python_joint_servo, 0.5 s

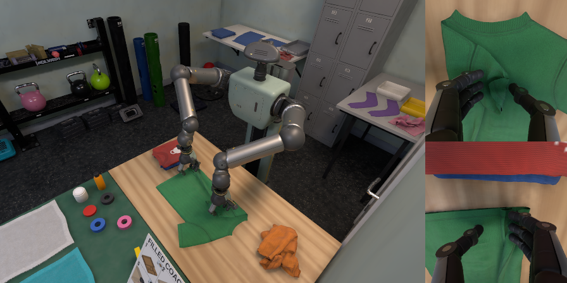R joints 115 7 -128 90 -55 27 -4, 544 -43 832, -5 0 -100, -100 7 5, 45, tips 0 -32 145, 23 30 147, 0 30 146, -23 30 146. L joints 110 29 -126 82 -68 23 -44, 603 244 834, -4 -1 -100, 100 -7 -4, 45, tips 0 32 145, 23 -30 147, 0 -30 147, -23 -30 146. Torso joints 625. Base. Camera 1107 645 1824, -55 -51 -66, -70 72 3
right.servo_j([2.011, 0.121, -2.242, 1.575, -0.963, 0.480, -0.062])
right.gripper.move(0.045)
right.move_thumb(0.000, -0.032, 0.145)
right.move_index(0.023, 0.030, 0.147)
right.move_middle(0.000, 0.030, 0.146)
right.move_ring(-0.023, 0.030, 0.146)
left.servo_j([1.927, 0.512, -2.200, 1.424, -1.187, 0.408, -0.759])
left.gripper.move(0.045)
left.move_thumb(0.000, 0.032, 0.145)
left.move_index(0.023, -0.030, 0.147)
left.move_middle(0.000, -0.030, 0.147)
left.move_ring(-0.023, -0.030, 0.146)
torso.move(0.625)
base.move(0.000, 0.000, 0.000)

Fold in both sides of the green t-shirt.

right.servo_j([1.993, 0.117, -2.230, 1.510, -0.987, 0.454, -0.113])
right.move_thumb(0.000, -0.033, 0.145)
right.move_middle(0.000, 0.031, 0.147)
right.move_ring(-0.023, 0.031, 0.147)
left.servo_j([1.911, 0.463, -2.210, 1.318, -1.169, 0.418, -0.800])
left.gripper.move(0.046)
left.move_thumb(0.000, 0.033, 0.145)
left.move_index(0.023, -0.031, 0.147)
left.move_middle(0.000, -0.031, 0.147)
left.move_ring(-0.023, -0.030, 0.147)
